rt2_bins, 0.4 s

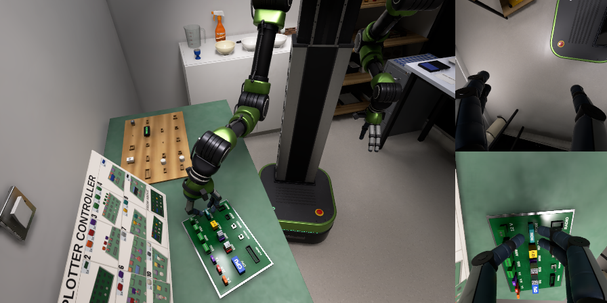R 622 -390 904, -1 8 -100, -64 77 7, 20, tips 0 -19 145, 12 18 146, -12 18 147. L 164 221 832, 37 0 -93, -93 0 -37, 126, tips 0 75 145, 12 -74 147, -12 -74 147. Base. Camera 1067 -228 1594, -71 -13 -69, -14 99 -4

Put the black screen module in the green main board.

0 89 94 149 30 49 162 116 128 116 128 128 139 128 128 140 128 128 128 128 128 128 128 0 128 128 128 128 128 128 128 128 128 128 128 128
